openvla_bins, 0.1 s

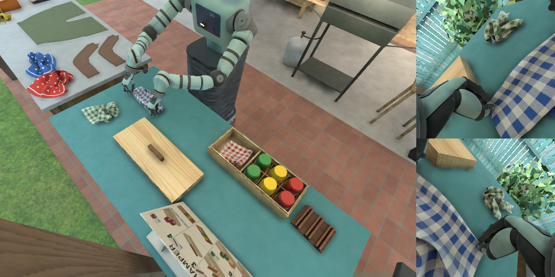R -455 -286 1161, 0 49 87, -68 64 -36, 0, tips 13 35 102, 17 47 104, 3 48 104. L -295 -151 1093, 3 45 89, 68 -67 31, 0, tips 14 -35 103, 18 -47 104, 3 -47 104. Base. Camera 1646, 7 -55 -83

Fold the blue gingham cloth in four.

128 128 128 128 128 128 0 128 128 128 128 128 128 128 128 128 128 128 128 128 128 128 2 128 128 128 128 128 128 128 128 128 128 128 128
